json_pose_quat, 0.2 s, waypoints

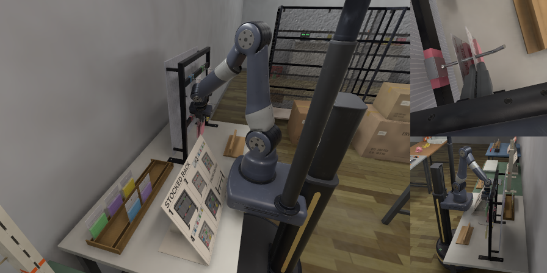R 393 -231 240, 9 -49 -87, -100 -4 -8, 1. Base. Camera 87 706 749, 25 -81 -53, -95 -30 1
{"arm": {"position": [0.393, -0.231, 0.240], "rotation": [0.147, 0.691, -0.676, 0.209], "gripper": 0.001}, "base": [0.000, 0.000, 0.000]}

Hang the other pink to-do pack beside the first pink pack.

{"arm": {"position": [0.393, -0.231, 0.239], "gripper": 0.014}}
